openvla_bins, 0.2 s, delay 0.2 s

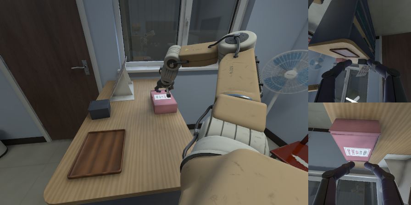R 55 -73 765, -6 27 96, -99 10 -9, 22, tips 0 -20 145, 0 19 146. L -497 273 241, 31 13 94, -95 0 32, 38, tips 0 27 146, 0 -27 147. Base. Head -60 30. Camera 1346, 0 -86 -51

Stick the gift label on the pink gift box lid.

134 144 151 128 128 128 47 128 129 128 128 128 128 128 128 128 128 128 128 76 128 128 128 128 128 128 128 128 128 128 128
